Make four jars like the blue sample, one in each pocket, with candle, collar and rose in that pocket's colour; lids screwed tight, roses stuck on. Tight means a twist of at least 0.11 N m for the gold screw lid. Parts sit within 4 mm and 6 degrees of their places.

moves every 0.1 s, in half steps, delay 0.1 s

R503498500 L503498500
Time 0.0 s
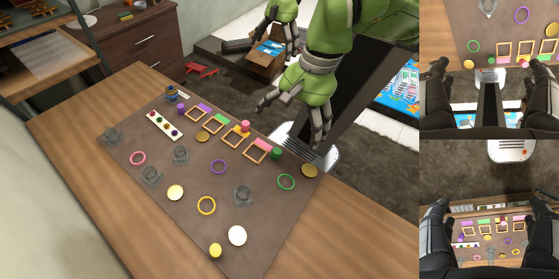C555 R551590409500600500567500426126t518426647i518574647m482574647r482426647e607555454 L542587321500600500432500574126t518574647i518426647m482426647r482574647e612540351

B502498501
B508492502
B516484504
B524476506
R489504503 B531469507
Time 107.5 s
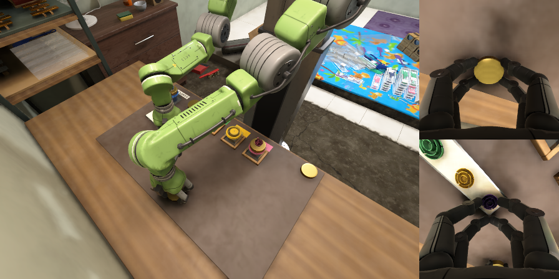C555 R460644355500600500600500504022t519483646i518521646m482506647r482494646e500580422 L466646301500600500594500467035t519525646i518474646m482474646r482525646e529561341

R501498501t500506498i500490497m500489495r500511495
Rt500510496i500483494m500483491r500517491
Rr500516492
R504488504t500511496m500483492r500517492 L507484504500496500500
R509474511 L516464513501490499500
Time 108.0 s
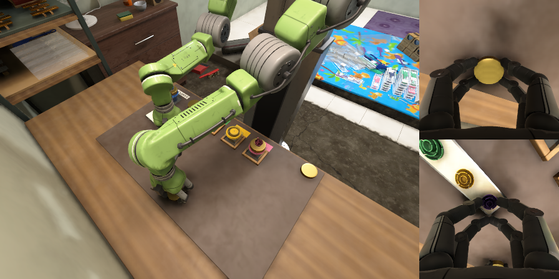C555 R460642356500600500600500504020t519483646i518519646m482505646r482495646e500580422 L467644302500600500595500469035t519525646i518474646m482474646r482525646e530563341

R517462522 L531454531503484500500
R527460538 L550454552503480500500t499491497i500513496m500513496r500488496
R534460548 L564460566504478499500t499489497i500515496m500515495r500486496
R539462552 L569466570506476497500i500516495m500517494r500484495
R539464552 L570474571506476497500t500488497m500517495
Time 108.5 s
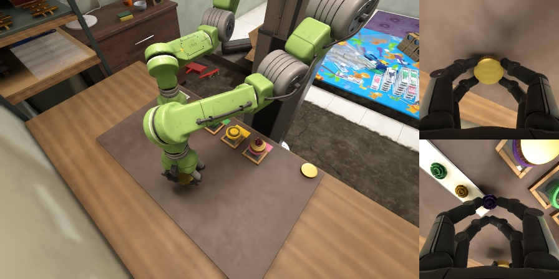C555 R467633365500600499600500504020t519484646i518519646m482505646r482495646e506579432 L479634314500600503599501485035t519525646i518474646m482475646r482525646e545578352

R536466552 L570478571506476497500
R537472553 L572480573506476497500
R540476556 L572482573506476497500
R537486553 L573486574506478494500
R532500542 L572488576506478494500
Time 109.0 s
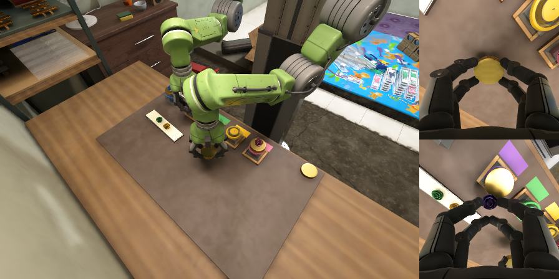C555 R478626380500600499600500504020t519484646i518519646m482505646r482495646e514577446 L500629335500600507600499508034t519525647i518474646m482475646r482525646e563587364

R520508528 L570492574507476496500
L572494573506476497500
R503500503 L564500566504478496500
L556506555506478494500
L537508536504482496500
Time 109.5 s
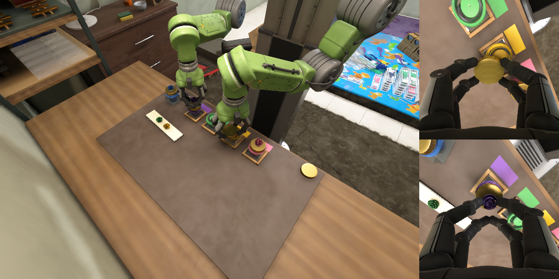C555 R479627383500600500600500504020t519484646i518519646m482505646r482495646e516577449 L515628350501599511596496527034t519525647i518474646m482475646r482525646e581590374

hold
L503502506501498499500
R500500500
hold
hold
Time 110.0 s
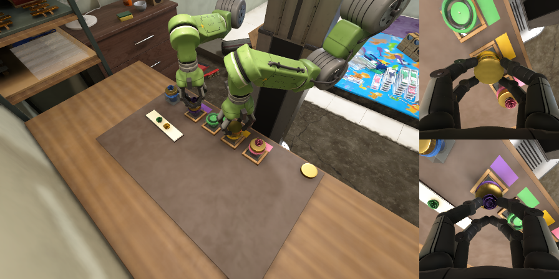C555 R479627383500600500600500504020t519484646i518519646m482505646r482495646e516577449 L516629352501599512595495531034t519525647i518474646m482475646r482525646e583590375

L503500500
L501502501
hold
L500500500
hold
hold
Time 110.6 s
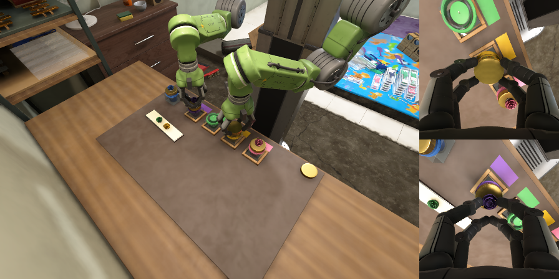C555 R479627383500600500600500504020t519484646i518519646m482505646r482495646e516577449 L516629352502599512595495530034t519525647i518474646m482475646r482525646e582590375

R500506500 L501506501
R500514500 L501510501
R499516501 L500508506
R500512503 L502504510
R501506501 L503504511493500501500e510498504
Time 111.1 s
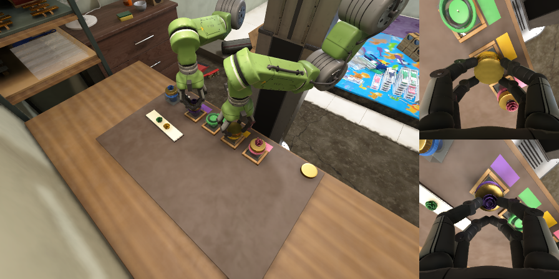C555 R479630383500600500600500504019t519484646i518519646m482505646r482495646e516578449 L516631353501599512595495530034t519525647i518474646m482475646r482525646e583591375

L503504508487500502500e516500507
L503504506484500502500e516502507
L503504503484500502500
L501506499490500502500
L501506499496506501500
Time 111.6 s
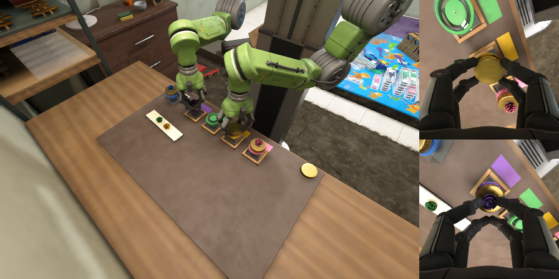C555 R479630383500600500600500504019t519484646i518519646m482505646r482495646e516578449 L517632354500600500595500531034t519524647i518475646m482475646r482525646e586592377

L500504500500542500500t499490497i501513497m501514496r501487496
L500502500500582500500t499489496i501514496m501515495r501485495
L501502499500604500500i501515496m501516495r501484495
L503504500500608500500i501515496m501516495r501484495
L501502501500608500500i501515496m501516495r501485496
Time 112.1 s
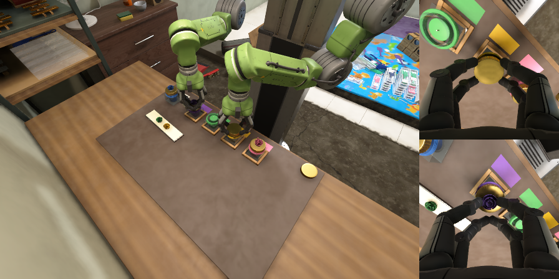C555 R479630383500600500600500504019t519484646i518519646m482505646r482495646e516578449 L516632354500600500596500474034t519524646i518475646m482475646r482525646e587590377

L501502501500608500500i501515496m501516495r501485496
L503502500500610500500i501515496m501516495r501485496
L503502500500608500500i501515496m501516495r501485496
L501502501500608500500i501515496m501516495r501485496
L501502501500608500500i501515496m501516495r501485496
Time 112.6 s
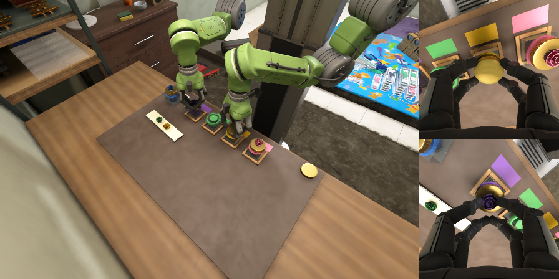C555 R479630383500600500600500504019t519484646i518519646m482505646r482495646e516578449 L516632354500600500524500403034t519524646i518474646m482475646r482525646e588588377

L503504500500608500500i501515496m501516495r501485496
L503502500500608500500i501515496m501516495r501485496
L503502500500608500500i501515496m501516495r501485496
L503504500500608500500i501515496m501516495r501485496
L503502500500608500500i501515496m501516495r501485496
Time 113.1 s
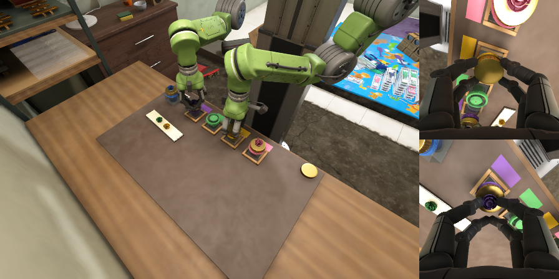C555 R479630383500600500600500504019t519484646i518519646m482505646r482495646e516578449 L516633354500600500441500420034t519524646i518475646m482475646r482525646e588586377

L503502500500608500500i501515496m501516495r501485496
L503504500500606500500i502515496m502516495r502485496
L503504500500606500500i502515496m502516495r502485496
L503502500500608500500i502515496m502516495r502485496
L503504500500608500500i502515496m502516495r502485496
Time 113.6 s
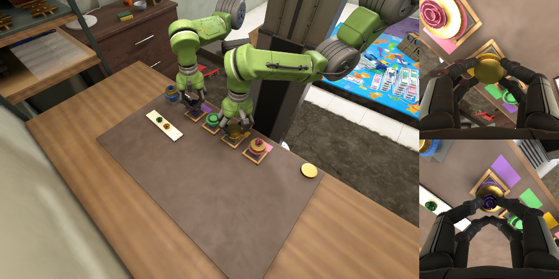C555 R479630383500600500600500504019t519484646i518519646m482505646r482495646e516578449 L516633354500600500401500513034t519524646i518475646m482475646r482525646e589583377

L503504500500608500500i502515496m502516495r502485496
L503502500500608500500i502515496m502516495r502485496
L503502500500608500500i502515496m502516495r502485496
L503504500500608500500i502515496m502516495r502484495
L503504500500608500500i502515496m502516495r502484495
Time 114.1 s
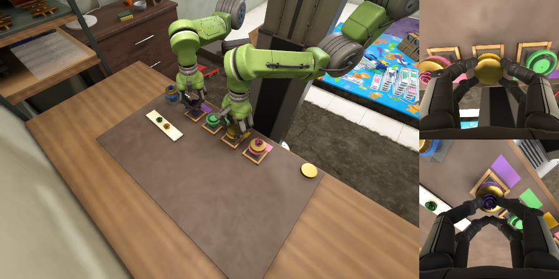C555 R479630383500600500600500504019t519484646i518519646m482505646r482495646e516578449 L516633354500600500455500589034t519524646i518475646m482475646r482525646e589580378

L503502500500600500500i502515496m502516495r502485496
L503502500500564500500i502515496m502516495r502485496
Li502515496m502516495r502485496
L501502499500504500500i502515496m502516495r502485496
Li502515496m502516495r502485496
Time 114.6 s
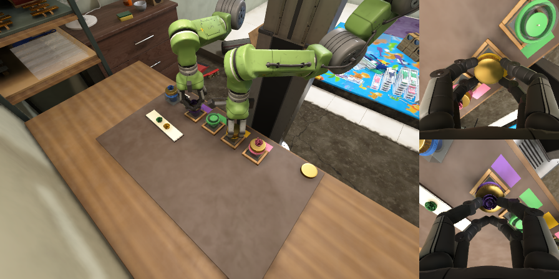C555 R479630383500600500600500504019t519484646i518519646m482505646r482495646e516578449 L516633354500600500501500600034t519524646i518475646m482475646r482525646e589578378

Rt500509497i500489497m500487494r500513494 Lt499492498i501511497m501512497r501488497
Rt500503499i500496499m500496498r500504498 L503500500t500497499i500504499m500504499r500496499
Rt500499500i500501500m500501500r500499500 L503496500t500501500i500499500m500499500r500501500
R501500501t500499500i500501500m500501500r500499500 Lt500501500i500499500m500499500r500501500
Rt500498500i500502500m500501500r500498500 Lt500502500i500499500m500499500r500502500
Rt500498500i500502500m500502500r500498500 Lt500502500i500498500m500498500r500502500
R500496500t500494500i500505500m500507500r500493500 L500498500500494500500t500505500i500495500m500494500r500505500
